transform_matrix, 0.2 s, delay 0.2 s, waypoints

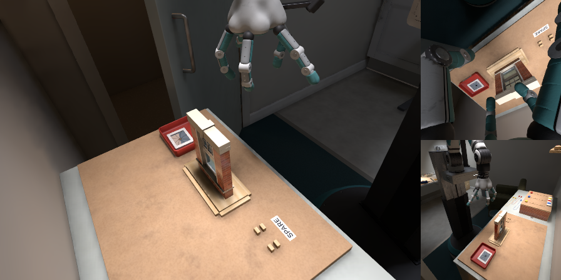R 532 -97 284, -2 0 -100, 98 21 -2, 86, tips 0 -52 146, 112 -36 129, 30 41 146, -30 41 147, -112 -36 130. Camera 747 347 551, -16 -72 -67, -94 31 -11
matrix: -0.212 0.977 -0.021 0.532 0.977 0.212 0.001 -0.097 0.006 -0.020 -1.000 0.284; gripper: 0.086; thumb: 0.000 -0.052 0.146; index: 0.112 -0.036 0.129; middle: 0.030 0.041 0.146; ring: -0.030 0.041 0.147; little: -0.112 -0.036 0.130

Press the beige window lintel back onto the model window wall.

done
